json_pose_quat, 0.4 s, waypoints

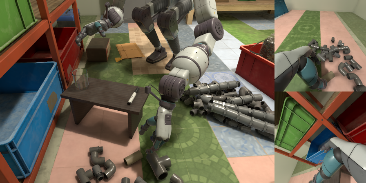R 735 -22 413, 68 71 -19, 67 -71 -22, 119, tips 21 -14 152, 30 130 154, 6 130 155. L 906 506 145, 27 -47 -84, -48 -82 31, 41, tips 22 -15 153, 22 -99 155, 8 -54 93. Camera 1342 839 783, -62 -54 -58, -66 75 0
{"right": {"position": [0.735, -0.022, 0.413], "rotation": [0.315, -0.739, -0.219, -0.553], "gripper": 0.119, "thumb": [0.021, -0.014, 0.152], "index": [0.030, 0.130, 0.154], "middle": [0.006, 0.130, 0.155]}, "left": {"position": [0.906, 0.506, 0.145], "rotation": [0.207, 0.935, -0.215, 0.193], "gripper": 0.041, "thumb": [0.022, -0.015, 0.153], "index": [0.022, -0.099, 0.155], "middle": [0.008, -0.054, 0.093]}}

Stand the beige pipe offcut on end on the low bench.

{"left": {"position": [0.906, 0.500, 0.109], "rotation": [0.198, 0.933, -0.213, 0.210], "gripper": 0.034, "thumb": [0.021, -0.020, 0.153], "index": [0.022, -0.094, 0.154], "middle": [0.008, -0.055, 0.093]}}
